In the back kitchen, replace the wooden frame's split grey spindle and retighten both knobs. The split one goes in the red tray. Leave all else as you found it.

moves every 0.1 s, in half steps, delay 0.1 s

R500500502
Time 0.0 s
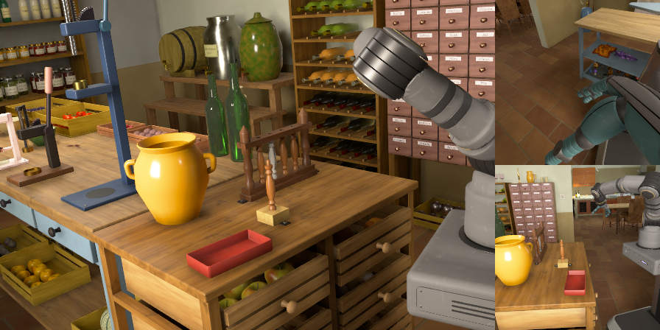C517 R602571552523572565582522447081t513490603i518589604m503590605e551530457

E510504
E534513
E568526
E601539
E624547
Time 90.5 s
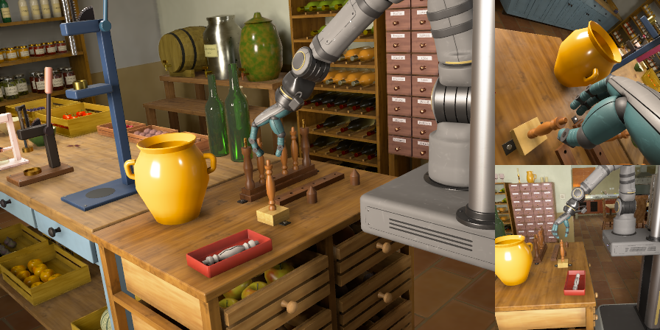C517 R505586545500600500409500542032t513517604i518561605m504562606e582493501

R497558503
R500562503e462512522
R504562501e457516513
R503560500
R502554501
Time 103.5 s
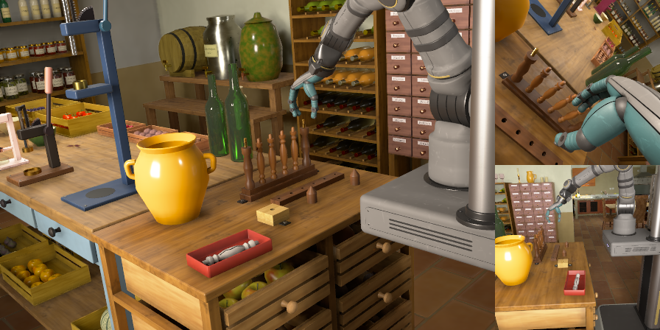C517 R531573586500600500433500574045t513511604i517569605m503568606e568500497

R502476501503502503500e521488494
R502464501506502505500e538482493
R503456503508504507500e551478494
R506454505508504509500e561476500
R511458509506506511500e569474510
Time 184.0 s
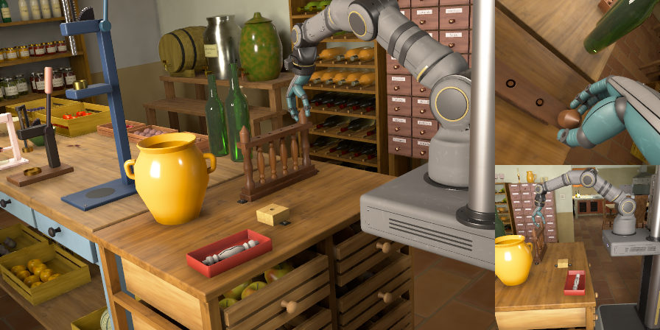C517 R533582622527592472436539566033t513516605i518562605m504562605e568517548

R497500495499360502500
R498500493499360502500
R499500492500362500500
R502502491500362500500
R504504493500370500500
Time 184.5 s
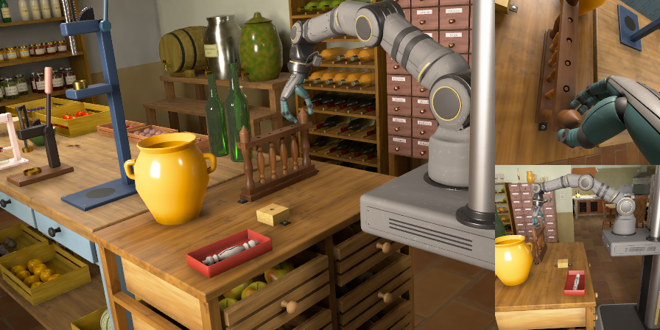C517 R533582621538592510411539477033t513516605i518562605m504562605e572523555

R504502495499408502500
hold
hold
R500500500500498500500
hold
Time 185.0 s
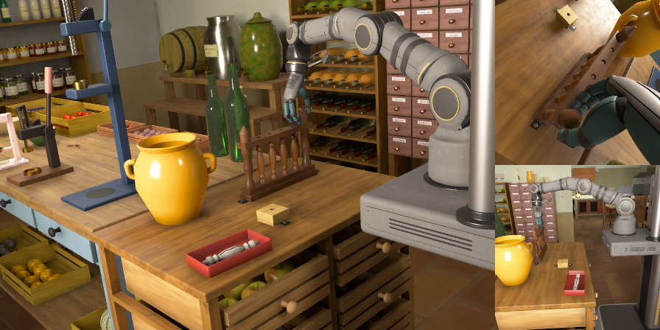C517 R533583621530592524427539443033t513516605i518562605m504562605e571527558

hold
Rt500504500i500497500m500498500
R500500500500502500500t500506500i500495500m500496500
Ri500495500m500496500
R500498500500504500500t500503500i500495500m500496500
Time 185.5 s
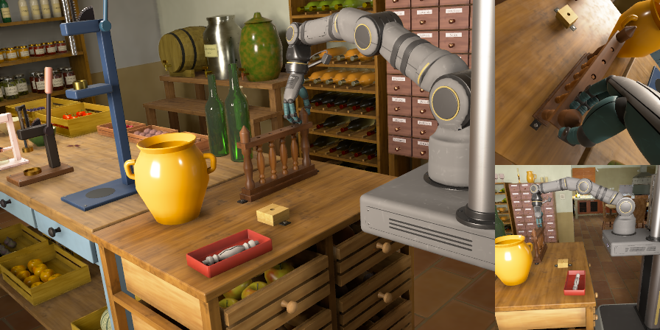C517 R533583621531592524427539444026t513520605i518558605m504559605e571527558

Rt500500499i500499500m500496501
R500500500500506500500m500496501
R500500503500518500500m500495500
R500498503500536500500t500502500i500498500m500499500
R499498504500568500500t501514497i499491498m500496498e496478483
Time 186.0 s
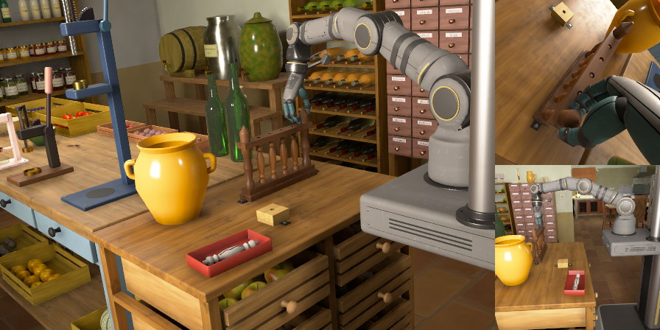C517 R533583621533592520421539452025t512519604i518558606m504555606e572527558

R500498506500596500500t503525492i499483494m500493496
R499498507500614500500t505532488i499479492m500490495
R502498507500620500500
R502498507501622498500t506531488m500490496
R503498505501622498500
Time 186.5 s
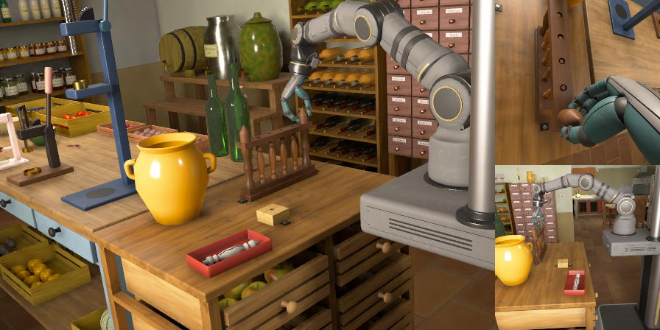C517 R533583622536592486414539532020t510522604i519555605m503554605e570520552

R503498505501622498500
R505498504500622500500
R505498504500622500500
R506498502498622499500
R506498502498622499500
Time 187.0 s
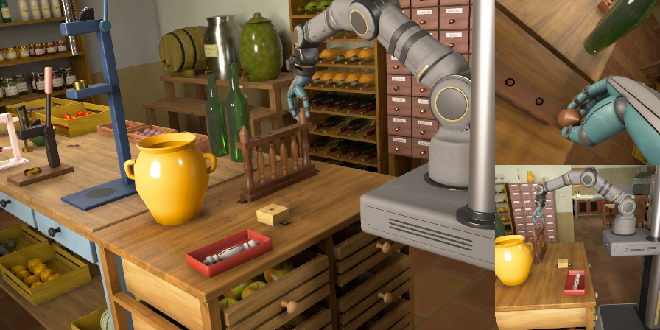C517 R533583622513592463466539586019t509522604i520554605m503554605e566516545

R507498501500618497500t509530487i497481492
R506498500500596497500e466514484
R504498501500570497500t513530487m501489496
R504498501498538499500
hold
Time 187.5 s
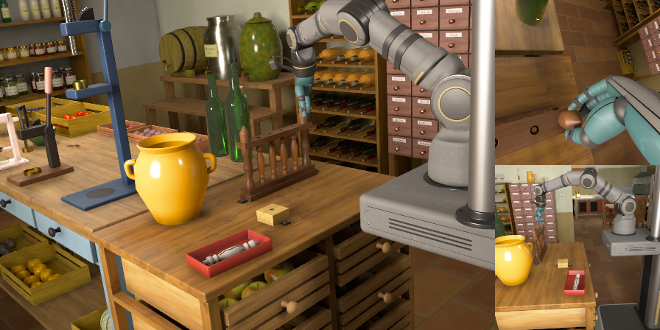C517 R533583622489592463526539588019t505523604i518554605m503555605e560518542

R503498500t516530487
hold
Rt517531487
hold
hold
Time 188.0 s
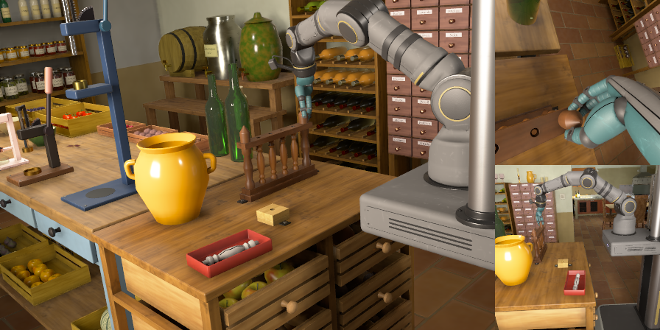C517 R533583622488592463527539588019t506523604i518554605m503555605e560518542

R503498500t518531486
R506496500
hold
Rt518531485
hold
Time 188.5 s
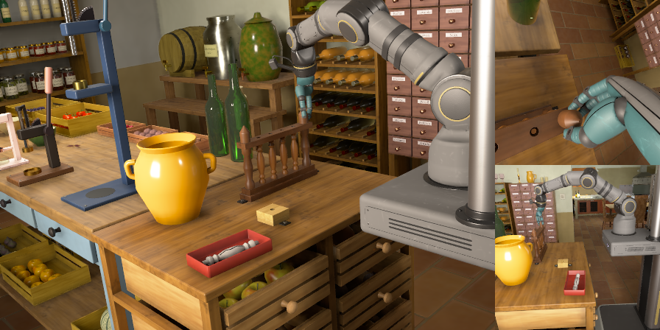C517 R533583622488592463526539588020t507523604i518554605m503555605e560518542

hold
R503496500498518499500
R503496500498530499500t518532485i498480492
R504496498498540499500
R506496500497542500500
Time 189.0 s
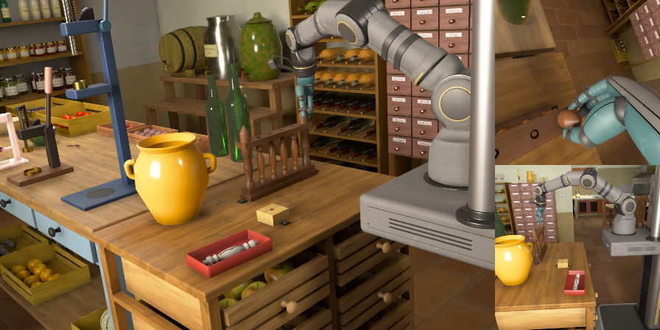C517 R534583622484592465538538584020t508522604i517555605m503554605e559518541

R504498498497542500500
R504498498497538500500
R499498502500532500500i501481492m500495498
R496496505500526500500t516531485m500499500
R496496505500518500500
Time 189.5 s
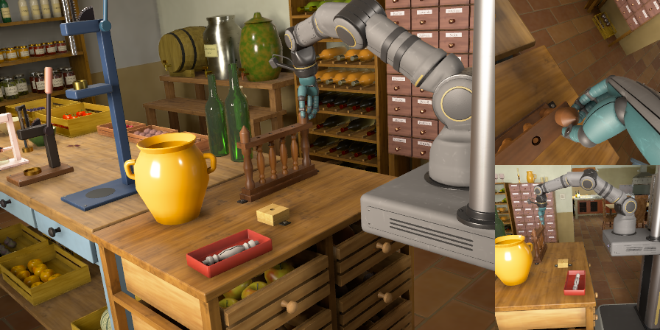C517 R535583621475592471559539571015t510524604i518555605m503547603e557520541

Ri499479491
hold
hold
Rt510516495i500488496
Rt501500500i501500500
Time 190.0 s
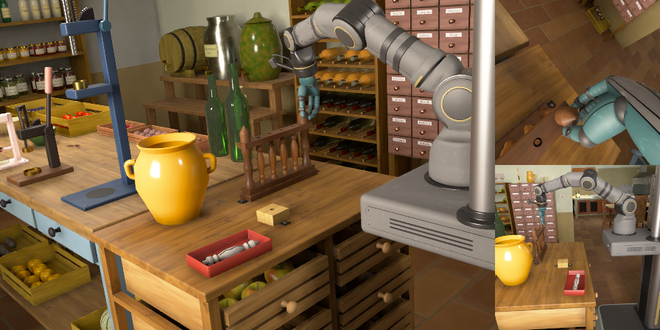C517 R535583621474592471561539569015t510524604i517555605m503548603e557520541

R493496508499498502500t501499500i501501500m500501500
R493496508499494502500t502499500i500502500m500502500
R493496508499480502500t502498500i500502500m500503500
R493496508500464500500t502498500i500502500m500504500
R494496510500436500500t502493500i500506500m500512501
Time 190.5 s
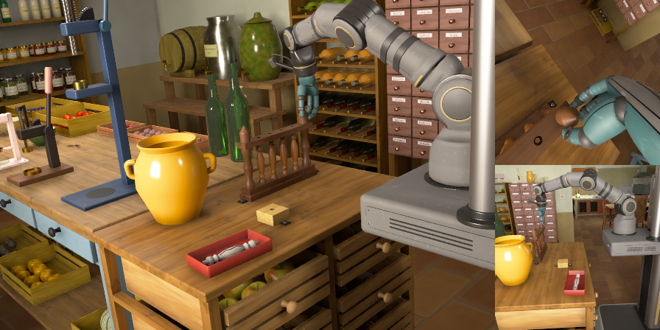C517 R534583621477592468554540574021t510521604i518559605m502550603e558519541

R492498509500414500500t502495501i500506500m501515502
R495502503500400500500t502497501i499503500m501514501
R494502500502402501500i499499500m501505501
R497502500500432500500m500499500
R499500502500464500500i500498500
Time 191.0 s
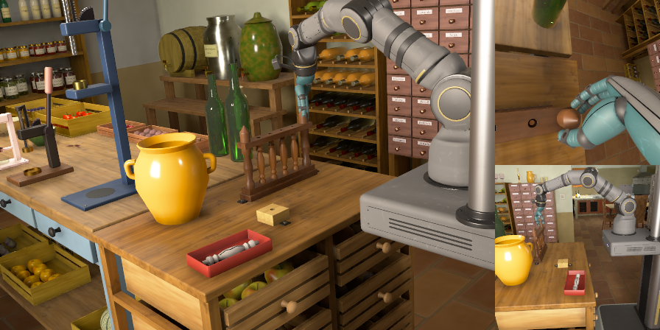C517 R533583622502592461495539592034t512516605i517563605m503563605e563516543

Rt501500500m500498500
hold
hold
hold
hold
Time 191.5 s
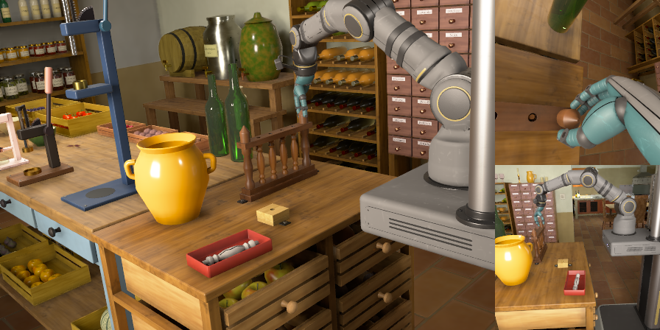C517 R534583622503592461493539592033t513516605i518562605m503562605e563516544

R500500500
hold
hold
R500500500t500505500i500495500m500495500
R500500500500502500500
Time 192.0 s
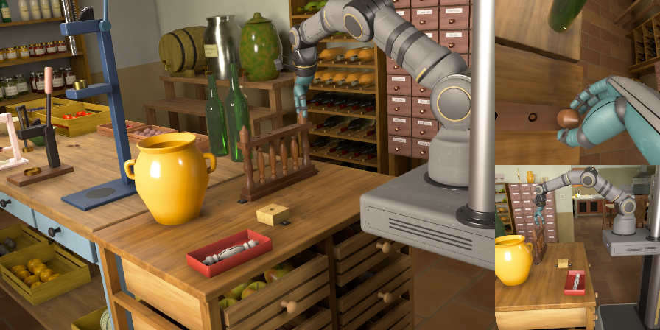C517 R533583622503592461493539592032t513517605i518561605m503561605e563516544

Rt500505500i500495500m500495500
R500500500500504500500t500501500i500495500m500495500
Ri500499500m500495500
R502500501500506500500m500495500
R503500500500518500500t500503499i500497499m500500499
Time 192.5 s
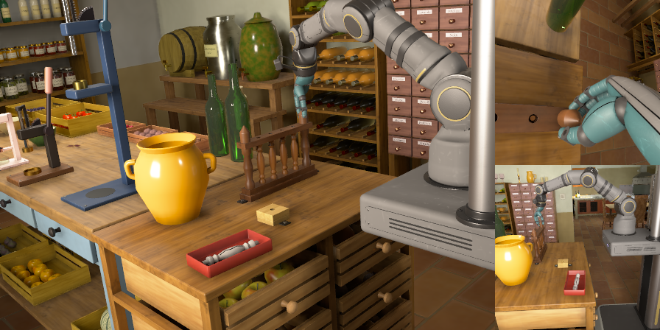C517 R533583622502592461495539592025t513519605i518557606m503554606e563516544

R503500500500534500500t501515496i500490497m500497498
R504498498500554500500t503526491i499483494m500493497
R506498500500568500500t504533487i499478492m500490496e477514490
R506498500500578500500
R506498500500578500500t508531487m501489496
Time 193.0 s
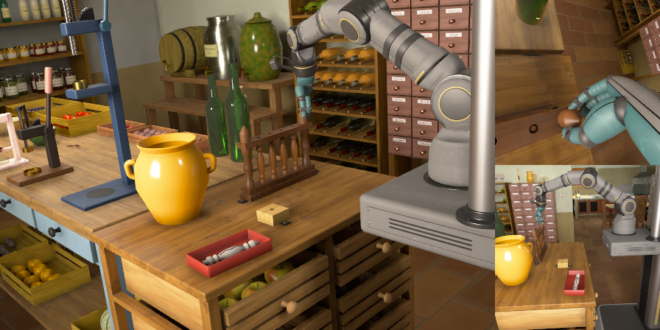C517 R533583622487592463531539587019t507522604i519554605m503554605e559518542

R506498500500570500500t511531487
R505498497500556500500i497482492
R504498498497534500500t515531487
R504498498497516500500
R504498498497506500500t519530487i497482492m500487495
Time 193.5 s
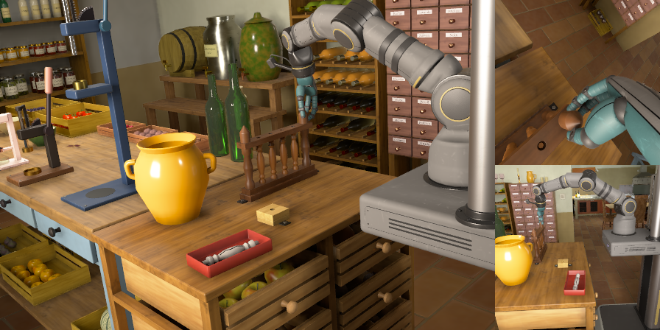C517 R533583622474592471561539570018t502524603i520552605m504556605e557521541

hold
Rt521531486
Rt516524492i498486495m500490496
Rt506508499i499495499m500496499
Rt500499500i500501500m500501500
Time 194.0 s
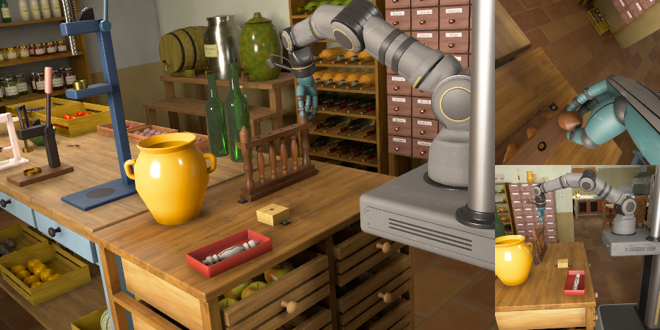C517 R533583622474592472561538569019t502523603i520553605m504556605e557521541

Rt500498500i500501500m500501500
Rt500498500i500502500m500502500
R501492498497496500500t501498500i500502500m500503500
R500482500500488500500t502494500i499505499m500506500
R499464502500474500500t506491501i499510499m500509500
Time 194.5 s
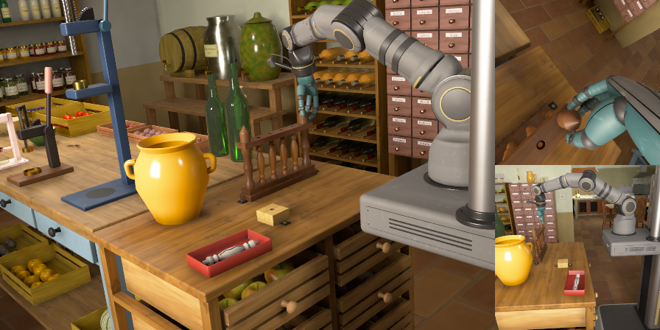C517 R534581622475592470558539571029t503518603i520558605m504561605e557520542

R499450502500460500500t508493501i497510499m500506500
R501440496502448501500t507497501i498506500m500503500
R505438488506440502500t505499500i499501500
R510442474513434503500t503500500i500499501
R513450464519432503500
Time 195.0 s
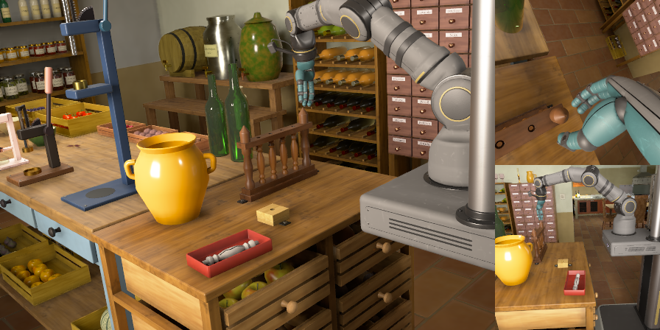C517 R535569619488593467523535591039t512513604i518565605m504565605e562512538

R517456454523430504500
R519460448524428505500
R522462445524428505500
R522464445524428505500
R522464445524428505500
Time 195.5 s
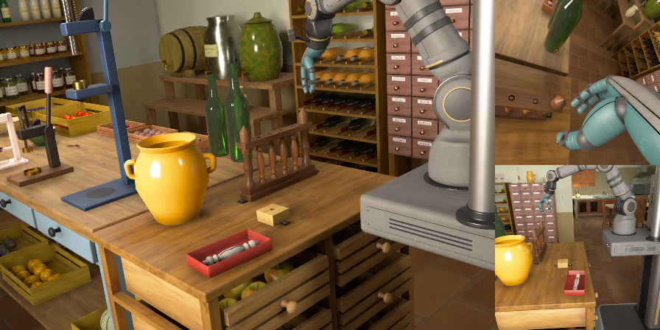C517 R539561609498598480475519595039t512513604i518565606m504565605e578497523

R520464446524428505500
R522466450523432504500
R520468456521438503500
R516476466516454503500
R510484477511468502500
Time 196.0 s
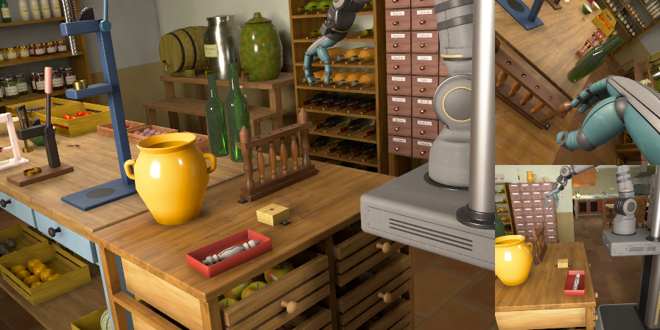C517 R543554599500600498432502574039t512513604i518565606m504565605e596491513

R505492488
R501496496502492501500
R500500500
hold
hold
